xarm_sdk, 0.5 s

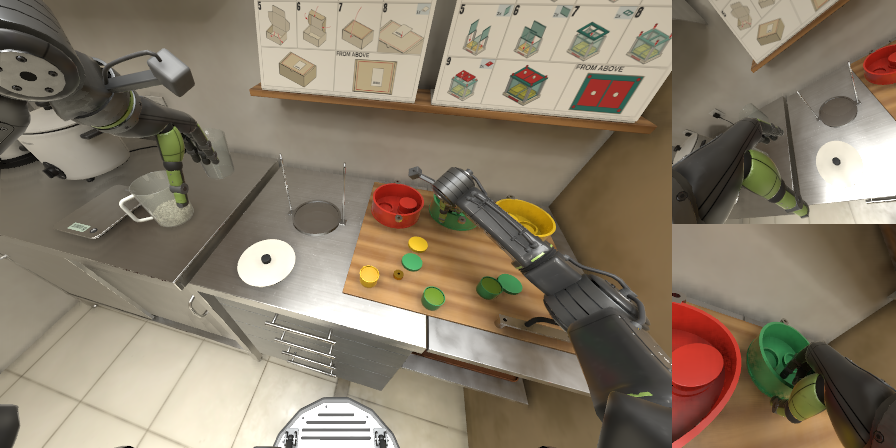R 612 -333 59, 9 -10 -99, 70 -70 14, 17, tips 15 24 124, 15 68 125, 6 44 74, -10 40 66, -21 39 59. L 433 228 317, 0 0 -100, -100 0 0, 96, tips 15 12 123, 21 -106 124, 4 -106 125, -13 -107 122, -28 -104 102. Base. Head 0 46. Camera 108 -3 542, 69 0 -72, 0 -100 0
right.set_servo_cartesian([611.6, -333.4, 59.2, 172.2, 0.0, 44.7])
right.set_gripper_position(148)
right.move_thumb(15.0, 24.1, 124.3)
right.move_index(15.3, 68.0, 125.4)
right.move_middle(6.4, 43.5, 74.3)
right.move_ring(-10.1, 40.3, 65.6)
right.move_little(-21.3, 39.4, 59.4)
left.set_servo_cartesian([432.8, 227.9, 317.1, -180.0, 0.1, -89.9])
left.set_gripper_position(850)
left.move_thumb(15.0, 12.0, 123.1)
left.move_index(21.1, -105.6, 124.2)
left.move_middle(4.0, -106.2, 125.3)
left.move_ring(-12.5, -106.9, 121.5)
left.move_little(-28.1, -104.4, 102.2)
base.move(0.0, 0.0, 0.0)
head.move(0.0, 45.8)

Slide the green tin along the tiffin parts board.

right.set_servo_cartesian([611.9, -333.3, 59.7, 172.2, 0.0, 44.7])
right.set_gripper_position(79)
right.move_thumb(15.2, 29.1, 124.7)
right.move_index(15.6, 61.9, 125.8)
right.move_middle(6.2, 43.5, 74.6)
right.move_ring(-10.1, 40.2, 66.0)
right.move_little(-21.4, 39.3, 58.7)
left.set_servo_cartesian([433.0, 227.9, 317.1, -180.0, 0.1, -89.9])
